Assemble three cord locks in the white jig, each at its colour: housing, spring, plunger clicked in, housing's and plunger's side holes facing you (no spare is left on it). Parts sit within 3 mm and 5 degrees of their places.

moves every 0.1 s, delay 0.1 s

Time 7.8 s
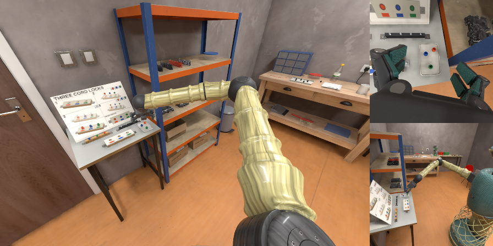C535 R429625447478577559594500535099e557555393

R494514527501518500474e466507504
R493514526501518500500e465508503
R494515524501517499469e466510502
R495512519501513499500
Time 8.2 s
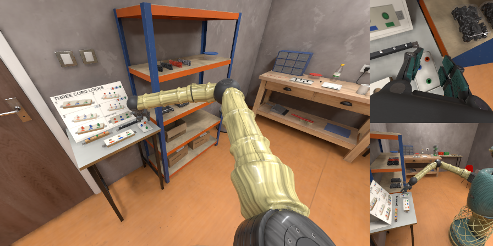C535 R426631459495577563600500508048e542559394

R497510513501510500500
R497505507501506500500
R498503503500503500500
hold
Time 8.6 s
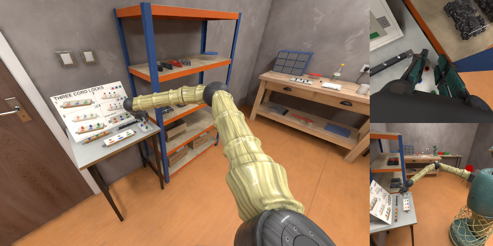C535 R425636466505577564600500492026e532561395

hold
hold
R501500500
hold
hold
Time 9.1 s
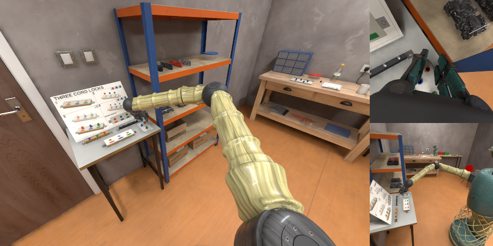C535 R425636466506577564600500491026e532562395

hold
hold
R500499499
hold
R500499499
R499499499
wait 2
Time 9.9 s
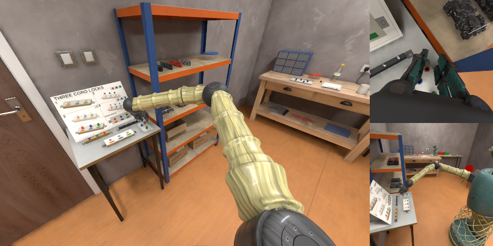C535 R425636466505577564600500491026e532562395

R499504501
R498508502
R498509502
R498506501
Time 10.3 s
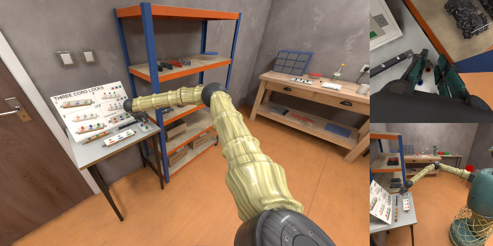C535 R424638467506577564600500491026e531562395

R499503500
R499502500
hold
hold
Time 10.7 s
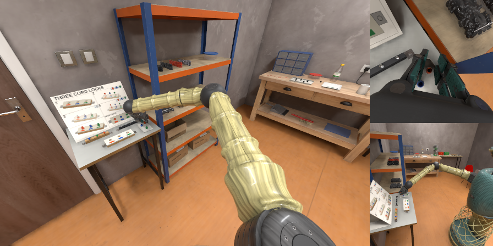C535 R424640467506577564600500491026e530563395

R500499499500500500486
hold
hold
R500499500500500500494
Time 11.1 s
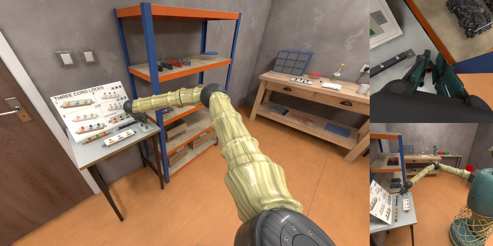C535 R424640467506577564600500491016e530563395

hold
hold
R500500499
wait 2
R500496500
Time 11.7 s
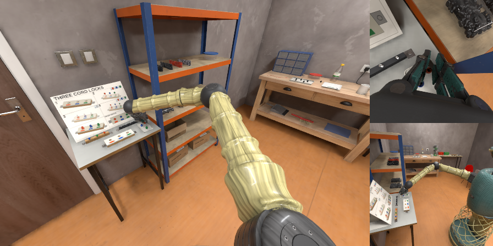C535 R424640467505577564600500491016e530563395

R499491499
R497487496500496500500e506497500
R494485493501491500500e510495500
R488484486501487500500e510494500
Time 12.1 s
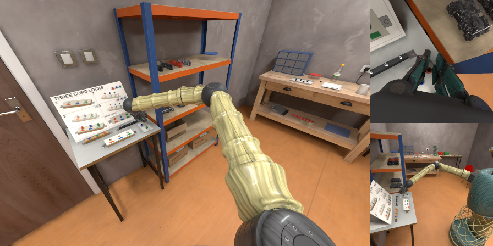C535 R423636466503577564600500496016e531562395

R482485479500484500500
R478488475500482500500
R478490474500482501500
R477493473499481501500e507498500
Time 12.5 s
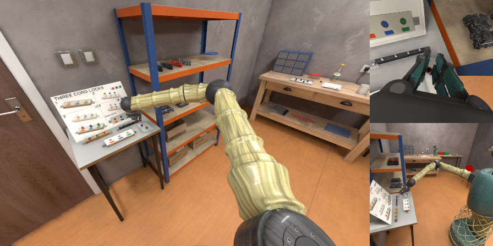C535 R415630457487576563598499520016e535559394

R477495472499481500500e506500500
R477497472500481500500e503500500
R476497472500481500500e502500500
R476498472499482501500
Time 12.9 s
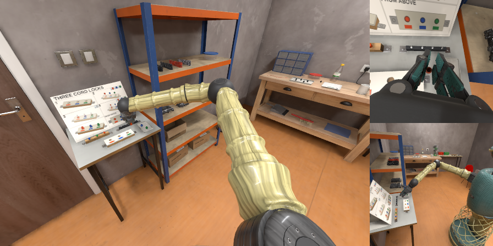C535 R405629445470577557588499547016e537558394

R477499472499482501500
R477500471500481500500
R477501471500481500500e498502500
R477503471500481500500e496507501
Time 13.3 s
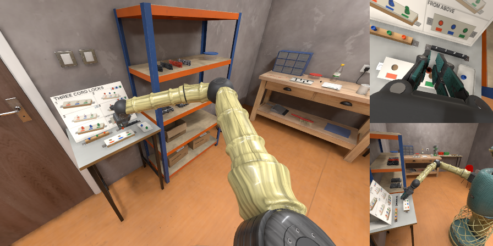C535 R393628431454577545569500572016e536557394

R477504472500481500500
R478506473499482501500
R480508475499483501500
R485509481500486500500
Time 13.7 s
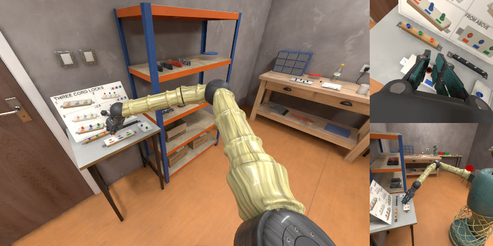C535 R385631420445577532550500587016e533559394

R490508488500490500500
R494506493499494500500e498508501
R498504497499497500500
hold
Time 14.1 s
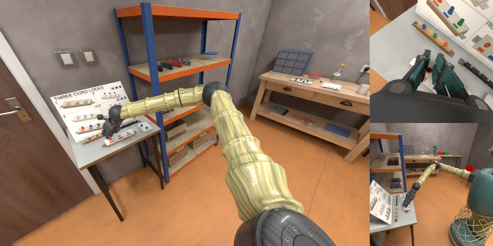C535 R381634415441577524538500592016e531561395

R499501499
R500500499
hold
hold
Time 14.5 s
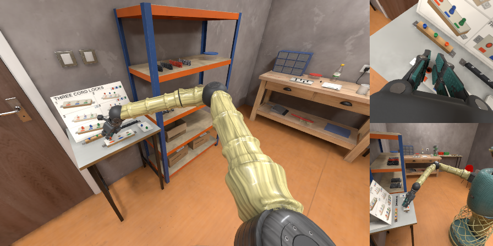C535 R381634415441577524538500593016e531562395

hold
R499504500
R498507501
R499507501
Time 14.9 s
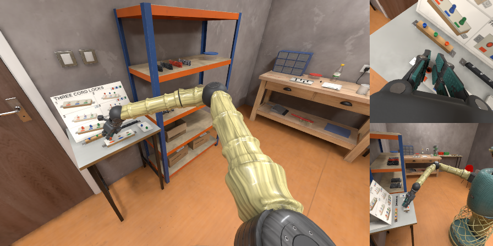C535 R381635416441577524538500593016e531562395

R499505500
R500503500
R500501500501501500500
R500500500
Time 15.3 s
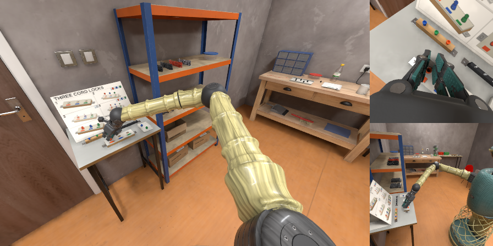C535 R381637416441577524538500592016e530563395

R500500500500500500511
hold
hold
hold
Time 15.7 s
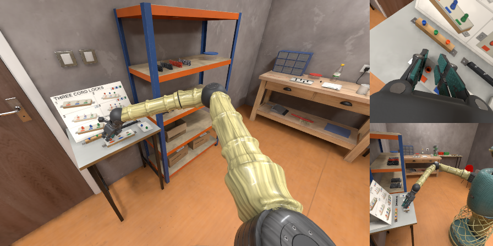C535 R381638416441577525538500592027e530563395

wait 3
R499500499500500500486
hold
hold
R500499500500500500494
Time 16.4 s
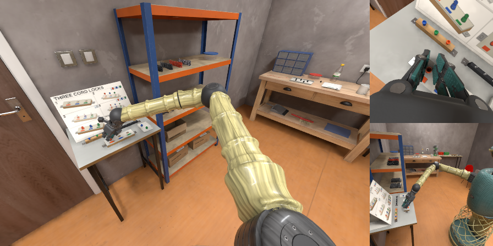C535 R380638416441577525538500592016e530563395

hold
hold
hold
hold
R500500500500504500500
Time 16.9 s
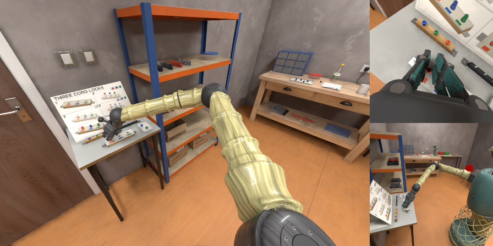C535 R380637416441577524538500592016e530563395

R501500500500507500500
R500500499500505500500
R500500499
hold
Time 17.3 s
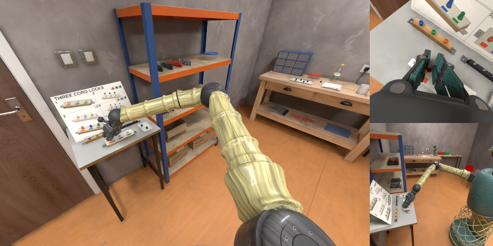C535 R381637416442577528544500590016e529562395

R500500500500500500511
hold
hold
hold
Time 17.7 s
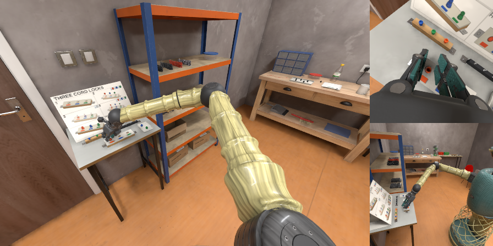C535 R381638416442577528545500590027e529562395

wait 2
R500494499
R501488500e503498500
R507484507
R514485515500501500500
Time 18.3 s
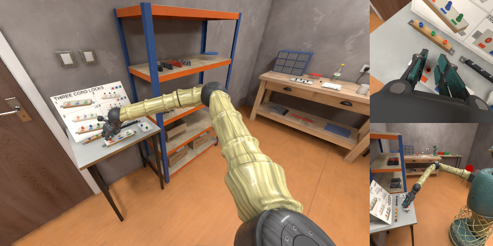C535 R381635416442577528545500590027e530562395

R524488526
R530492533e527501501
R534494537e532503500
R536498538e529505500
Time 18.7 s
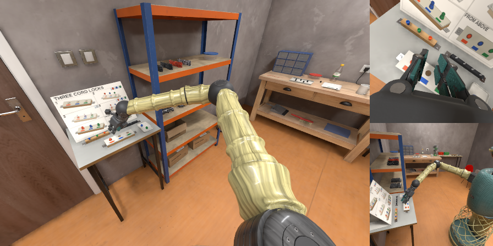C535 R390630427443577529545500589027e539560395

R536500539500501500500e529505499
R536502538e526507499
R535505538500501499500e523510499
R533508536
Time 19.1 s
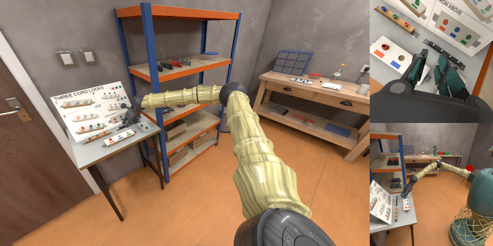C535 R406630443443577529546500589027e552562394

R526511528500501500500
R518512518
R510509510
R504506504
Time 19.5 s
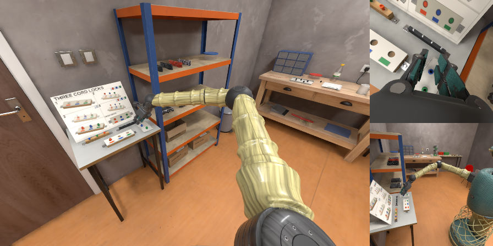C535 R418635456443577530547500588027e559566394

hold
hold
hold
hold
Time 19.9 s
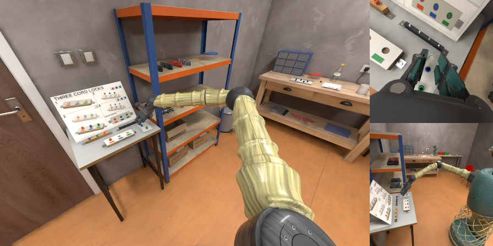C535 R419636457444577530547500588027e559567394

hold
R497504499
R496509500
R497509500
R500507501e501506500
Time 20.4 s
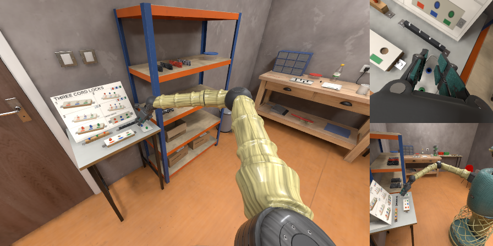C535 R418639457444577530547500588027e558567394

R501504500
R500502500
R499500499
R499500499500500500486
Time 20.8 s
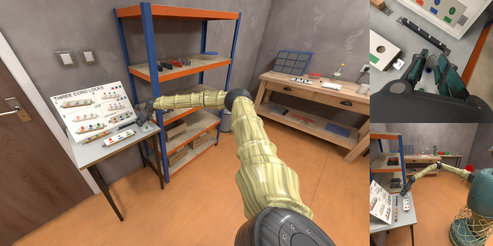C535 R418640457444577530547500588027e558569394

hold
hold
R500499499
hold
hold
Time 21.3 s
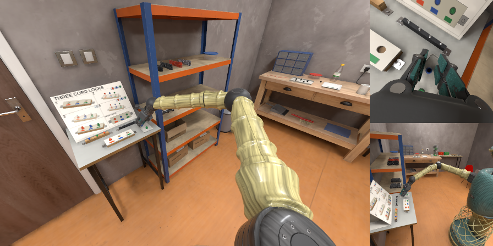C535 R418640457444577530547500588024e558569394

hold
R500500500500500500495
hold
R500500499500500500495
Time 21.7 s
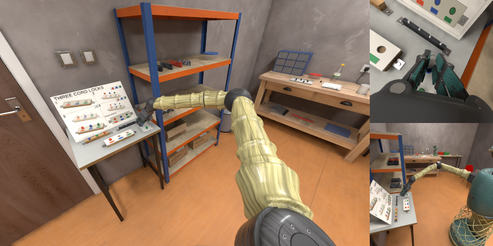C535 R418640457443577530547500588015e558569394

hold
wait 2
R499496500
R499492500500501500500
R498488497501504500500
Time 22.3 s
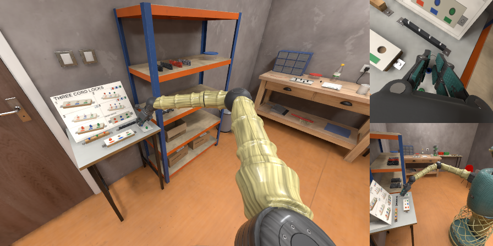C535 R418639457444577530547501588015e558568394

R496486494501508499500
R490486489500513499500e490487500
R485487483500517500500e484489501
R482490480500519500500
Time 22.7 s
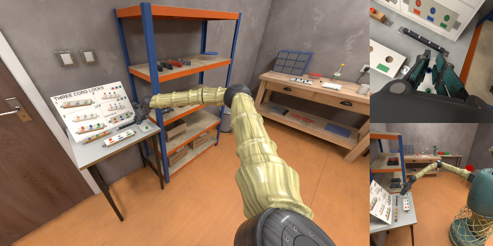C535 R415634454449577538560500580015e556564394

R482492478500519499500
R482495477500518499500
R482497477500518499500e471493500
R481498477500519499500e467496500
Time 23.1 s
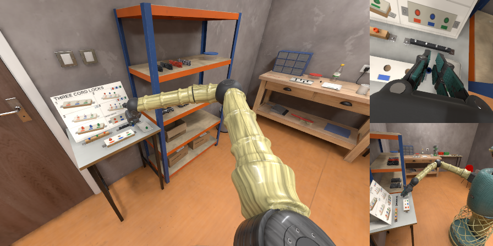C535 R408631445461577551580500561015e546559394

R481499477500519500500e463495499
R481500477501518500500e462496498
R481501477500518499500e460499497
R481502477500518499500
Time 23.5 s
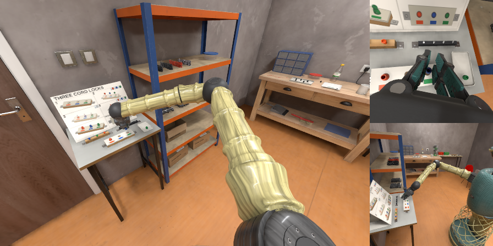C535 R400631435476577560593500536015e531557394

R483505478500517499500
R487506482500514499500
R491506488500511500500
R495506493500507500500
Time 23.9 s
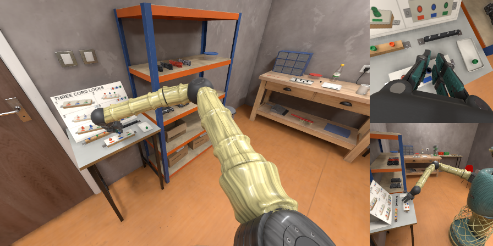C535 R393633427493577563599500511015e512556391

R497504497
R499501499500501500500
hold
hold
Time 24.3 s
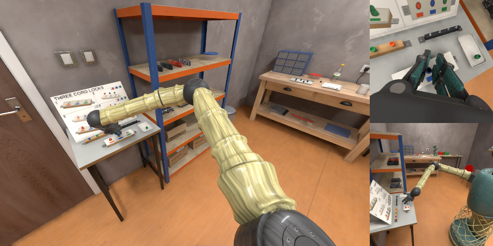C535 R392634426495577564600500508016e510557391

hold
R501500500
Re502504501
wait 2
R499503501
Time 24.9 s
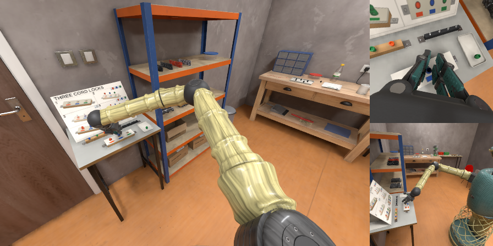C535 R392634426495577564600500509016e511558391

R499506501
R499507501
R499505501500501500500
R500503500
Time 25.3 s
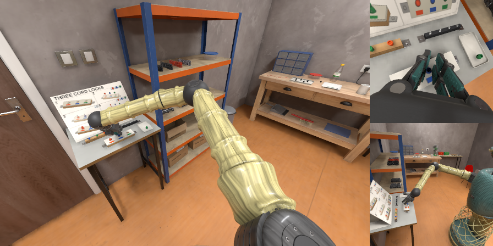C535 R392636426495577564600500509016e510558391

R500502500
hold
R500500500500500500511
R500500499
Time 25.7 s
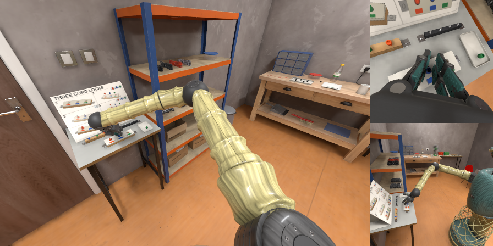C535 R392637427495577564600500508016e510559391

hold
hold
hold
hold
R500494500
